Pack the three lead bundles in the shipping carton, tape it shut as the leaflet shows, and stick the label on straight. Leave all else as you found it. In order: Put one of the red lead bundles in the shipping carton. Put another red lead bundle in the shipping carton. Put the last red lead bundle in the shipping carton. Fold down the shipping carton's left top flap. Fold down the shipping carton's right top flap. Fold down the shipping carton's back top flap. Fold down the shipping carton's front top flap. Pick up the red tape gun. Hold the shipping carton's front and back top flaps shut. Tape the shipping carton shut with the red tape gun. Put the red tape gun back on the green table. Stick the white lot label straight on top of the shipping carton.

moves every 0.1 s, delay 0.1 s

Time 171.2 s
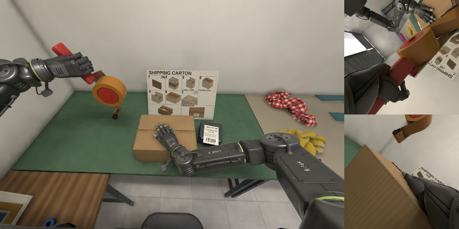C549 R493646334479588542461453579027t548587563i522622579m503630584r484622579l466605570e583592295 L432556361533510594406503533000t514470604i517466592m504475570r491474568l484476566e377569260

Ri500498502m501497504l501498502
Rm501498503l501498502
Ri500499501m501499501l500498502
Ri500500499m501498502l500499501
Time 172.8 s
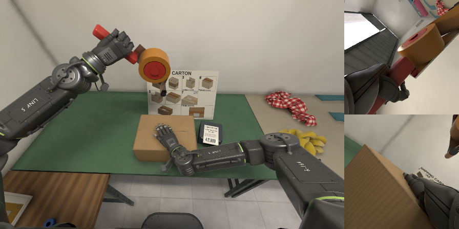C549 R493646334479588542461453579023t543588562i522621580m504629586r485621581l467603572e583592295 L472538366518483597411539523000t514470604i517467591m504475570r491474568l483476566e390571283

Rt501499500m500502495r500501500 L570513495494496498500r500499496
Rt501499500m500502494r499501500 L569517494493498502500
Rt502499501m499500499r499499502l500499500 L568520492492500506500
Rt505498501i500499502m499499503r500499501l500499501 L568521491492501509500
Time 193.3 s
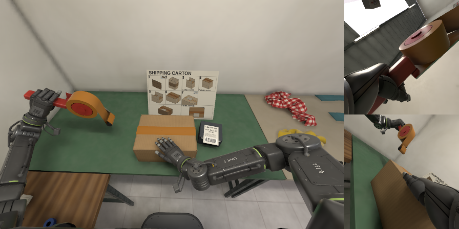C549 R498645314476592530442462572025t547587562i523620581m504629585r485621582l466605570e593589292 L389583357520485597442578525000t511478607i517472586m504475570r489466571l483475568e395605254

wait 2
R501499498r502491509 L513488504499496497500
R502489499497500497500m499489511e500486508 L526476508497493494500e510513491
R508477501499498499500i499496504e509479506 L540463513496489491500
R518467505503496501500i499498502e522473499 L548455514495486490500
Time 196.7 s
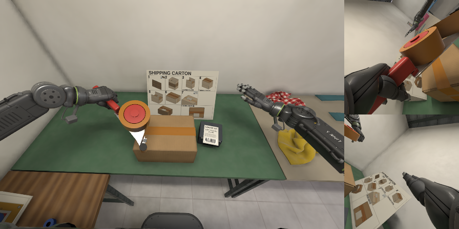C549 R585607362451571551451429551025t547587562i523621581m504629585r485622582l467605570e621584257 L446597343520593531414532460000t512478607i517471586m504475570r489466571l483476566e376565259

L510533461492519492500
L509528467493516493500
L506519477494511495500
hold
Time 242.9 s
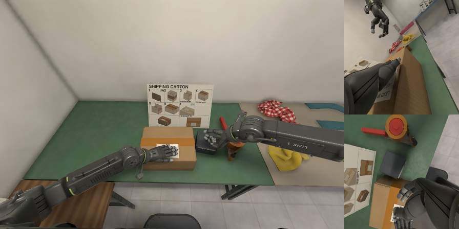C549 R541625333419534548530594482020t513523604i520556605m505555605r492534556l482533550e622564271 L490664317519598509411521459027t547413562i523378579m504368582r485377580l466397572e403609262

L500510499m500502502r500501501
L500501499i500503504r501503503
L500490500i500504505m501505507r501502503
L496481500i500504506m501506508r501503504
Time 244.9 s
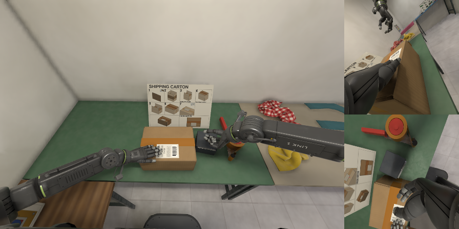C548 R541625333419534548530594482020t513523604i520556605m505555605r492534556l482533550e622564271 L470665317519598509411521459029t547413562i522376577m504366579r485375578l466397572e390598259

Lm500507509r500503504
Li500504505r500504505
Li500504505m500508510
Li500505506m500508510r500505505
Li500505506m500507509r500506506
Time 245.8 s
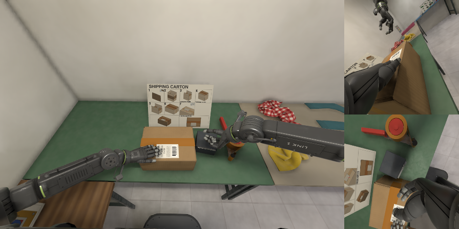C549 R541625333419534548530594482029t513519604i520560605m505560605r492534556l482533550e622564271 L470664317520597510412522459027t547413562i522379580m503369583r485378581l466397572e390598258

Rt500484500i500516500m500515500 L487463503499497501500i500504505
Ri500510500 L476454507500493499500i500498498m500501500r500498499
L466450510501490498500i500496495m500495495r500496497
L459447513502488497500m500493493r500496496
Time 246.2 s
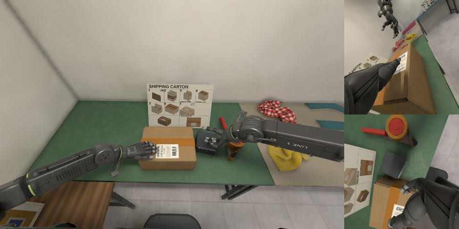C549 R541625333419534548530594482069t513499604i520580606m505580605r492534556l482533550e622564271 L465652319519598510413521455020t547413562i522383585m504378592r485383586l466397572e384589256

L457448514502488497500r500496496
L458450513502488497500i500499499
L462454512502489497500
L467460510502490497500
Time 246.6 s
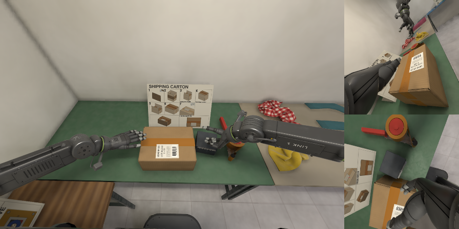C549 R541625333419534548530594482070t513498604i520581606m505580605r492534556l482533550e622564271 L452635323520597514421525445025t547413562i522380581m503371586r485378581l466397572e376573252

L474469508502492497500
L484481505
L492491502
hold
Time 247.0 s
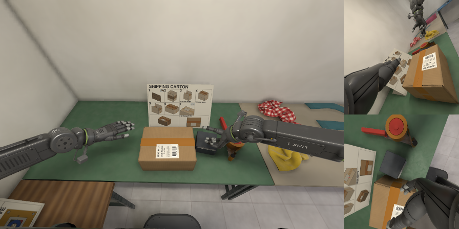C549 R541625333419534548530594482070t513498604i520581606m505580605r492534556l482533550e622564271 L444626326521596518426528439025t547413562i522380581m503371586r485378581l466397572e374565250

hold
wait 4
R501500498
R501500497
hold
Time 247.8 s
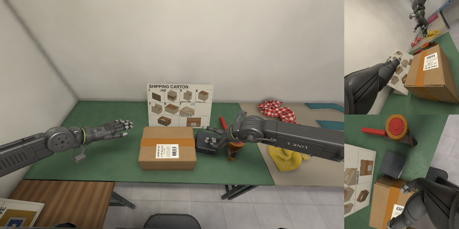C549 R541625333419534548530594482070t513498604i520581606m505580605r492534556l482533550e622564271 L443625326521596518426528438025t547413562i522380581m503371586r485378581l466397572e374565249

hold
hold
hold
hold
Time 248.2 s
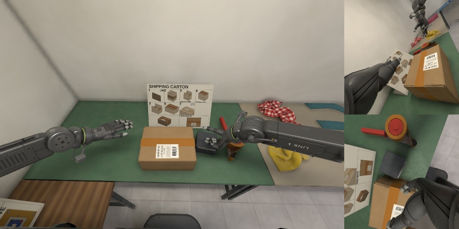C549 R541625332419534548530594482070t513498604i520581606m505580605r492534556l482533550e622564270 L443625326521596518426528438025t547413562i522380581m503371586r485378581l466397572e374565249

hold
hold
hold
hold
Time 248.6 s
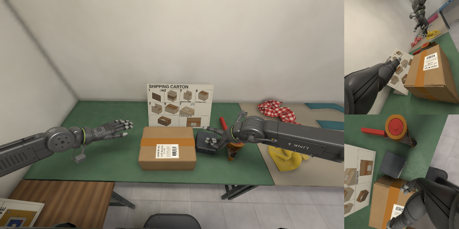C549 R541625332419534548530594482070t513498604i520581606m505580605r492534556l482533550e622564270 L443625326521596518426528438025t547413562i522380581m503371586r485378581l466397572e374565249

hold
hold
hold
hold
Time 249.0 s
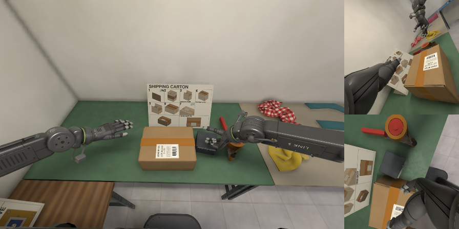C549 R541625332419534548530594482070t513498604i520581606m505580605r492534556l482533550e622564270 L443625326521596518426528438025t547413562i522380581m503371586r485378581l466397572e374565249

done
